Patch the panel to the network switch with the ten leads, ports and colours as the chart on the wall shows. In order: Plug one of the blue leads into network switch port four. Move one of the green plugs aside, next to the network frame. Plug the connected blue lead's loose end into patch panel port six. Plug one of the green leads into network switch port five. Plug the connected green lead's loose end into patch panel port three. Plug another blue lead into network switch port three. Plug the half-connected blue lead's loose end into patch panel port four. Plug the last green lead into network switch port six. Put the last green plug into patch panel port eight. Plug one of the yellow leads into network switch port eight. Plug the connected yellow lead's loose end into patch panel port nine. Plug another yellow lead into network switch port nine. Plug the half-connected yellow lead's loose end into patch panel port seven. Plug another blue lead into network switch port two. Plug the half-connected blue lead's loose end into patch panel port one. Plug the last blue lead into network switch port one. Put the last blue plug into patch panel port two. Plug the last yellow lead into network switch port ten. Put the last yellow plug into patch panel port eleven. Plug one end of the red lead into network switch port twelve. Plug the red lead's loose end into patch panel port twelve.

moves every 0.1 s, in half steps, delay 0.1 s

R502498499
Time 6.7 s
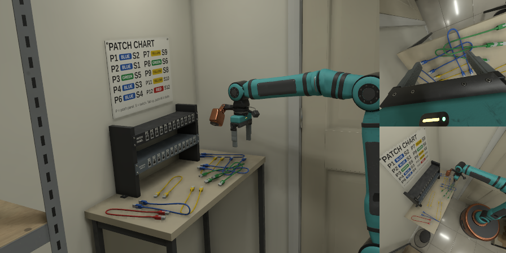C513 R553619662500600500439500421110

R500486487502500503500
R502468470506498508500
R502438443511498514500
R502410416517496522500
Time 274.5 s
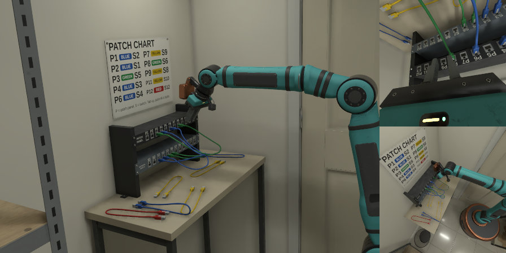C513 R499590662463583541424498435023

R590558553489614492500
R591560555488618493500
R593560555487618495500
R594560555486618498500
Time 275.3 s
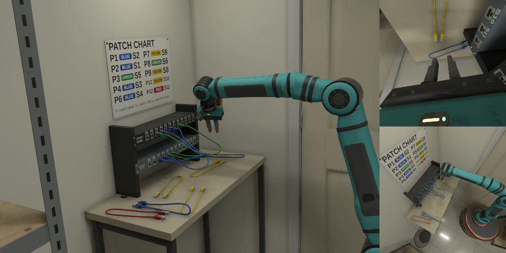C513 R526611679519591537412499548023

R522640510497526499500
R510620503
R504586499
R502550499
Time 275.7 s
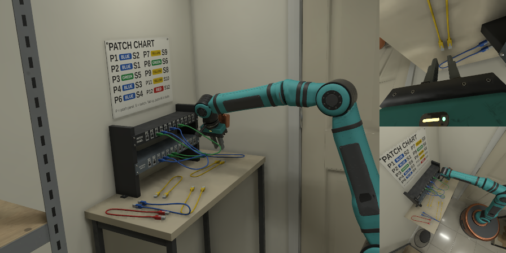C513 R529632681525591532421500561023

hold
R502506499
hold
hold
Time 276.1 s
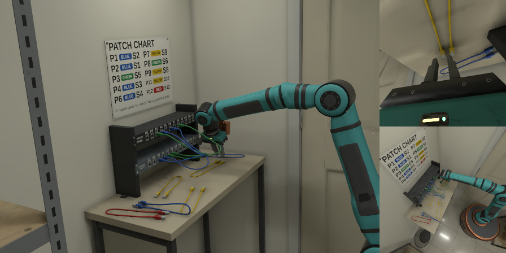C513 R529637681525591532421500561023

R505514504
R509528508
R511540511
R511540511
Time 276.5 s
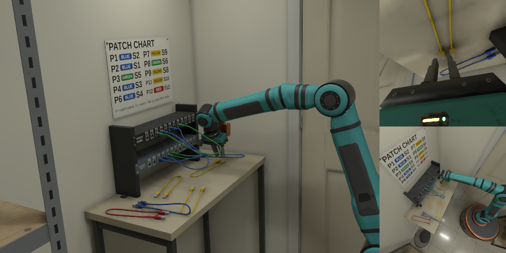C513 R530640682525591532421500561023

R509528508
hold
hold
hold
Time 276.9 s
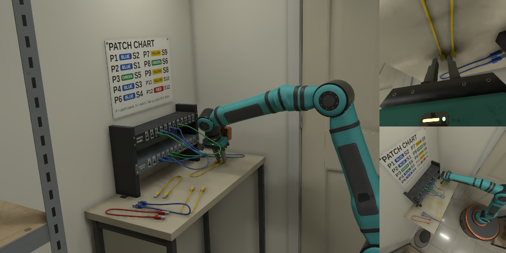C513 R531644683525591532421500561023

hold
R502500499
R503502500
R503506500500502500500
R504508502
R504510502
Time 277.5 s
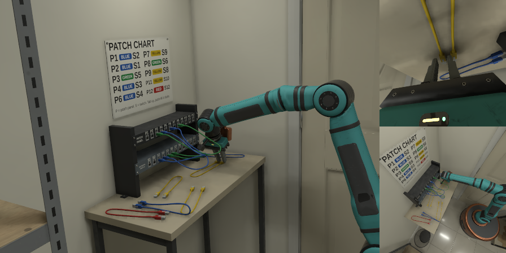C513 R531645683525591532421500562023

R502498499500500500500
hold
hold
hold
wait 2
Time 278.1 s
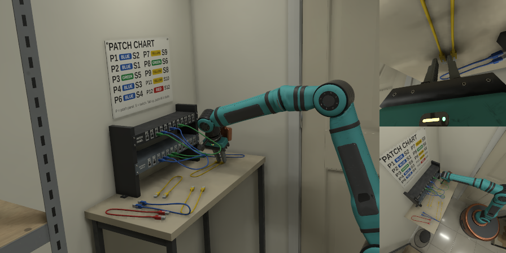C513 R531645683525591532421500562023

R500498500500500500477
hold
hold
hold
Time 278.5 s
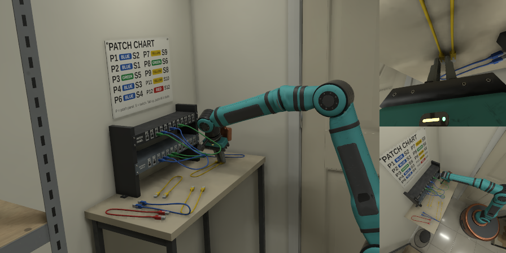C513 R531645683525591532421500562013

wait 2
R524486499500510500500
R550476496499522498500
R587476497499538498500
R612484496499550498500
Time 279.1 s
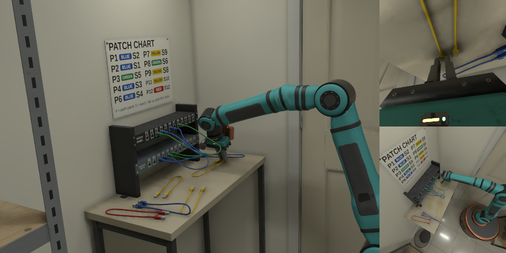C513 R537643683528591529427500569013

R608502497500548500500
R585516496500538500500
R552518495
R527512497501512498500
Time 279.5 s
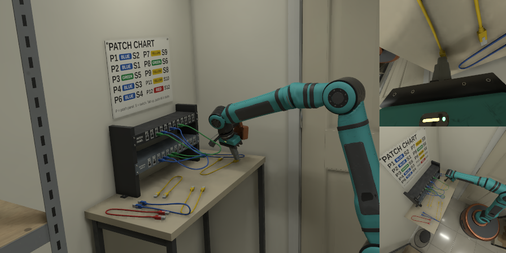C513 R551644683533592522444500583000

hold
hold
hold
hold
R501498498500500500523
